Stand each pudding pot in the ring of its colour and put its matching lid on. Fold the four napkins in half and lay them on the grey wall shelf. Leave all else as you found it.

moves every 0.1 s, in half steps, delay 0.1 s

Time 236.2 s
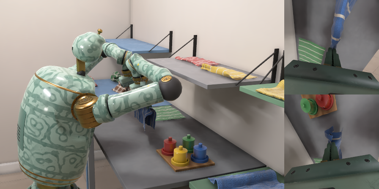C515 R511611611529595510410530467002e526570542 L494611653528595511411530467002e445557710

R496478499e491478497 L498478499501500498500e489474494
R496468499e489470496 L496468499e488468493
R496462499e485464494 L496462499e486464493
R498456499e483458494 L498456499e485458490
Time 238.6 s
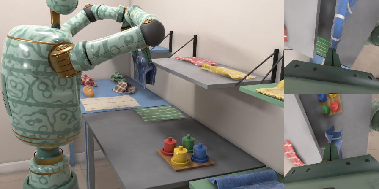C515 R511558611530595510411531468002e509519536 L494558653529595512411532467002e431507700

R498454499e490456498 L498454499e494458493
R500456500e490458498 L500456500499500502500e495458492
R500462500e492462499 L502462501e496464494
R500464500e492464499 L501464498e498466495
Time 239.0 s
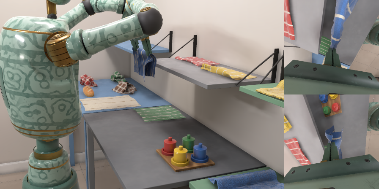C515 R511549611529595510411531467002e507510536 L494549653529595512411531467002e430498699

R500464500e494464500 L498464499e497466497
R500468500e494466498 L498468499e499466497
R499476502e496472499 L500476500e499474497
R500488500 L500488500e501486498
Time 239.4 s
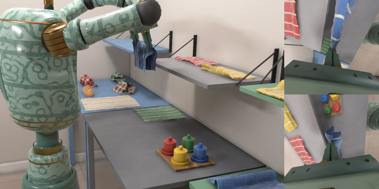C515 R511542611529595510411530467002e505502536 L494542653529595512411531467002e429490698

R500496500
L500496500
hold
hold
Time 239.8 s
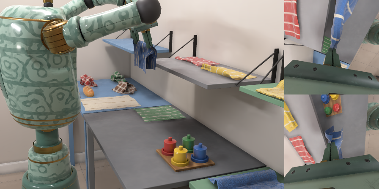C515 R511541612529595510411531467002e505500536 L494541653528595512411531467002e429489698

hold
hold
hold
B500498500
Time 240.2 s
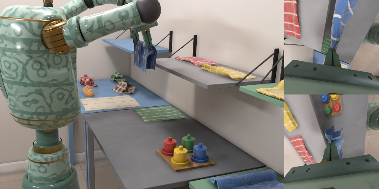C515 R511541612529595510411531467002e505500536 L494541653529595512411531467002e429489698

B500492500
B499483500
L502498494 B499474500
B499466500
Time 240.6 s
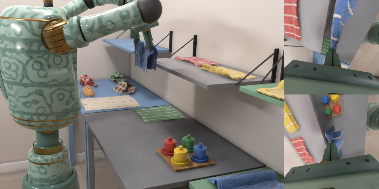C515 R512541608529595509411531467002e506500532 L496541650529595511411531467002e430489695

B499459501
B498454501
B498450501
B498447500
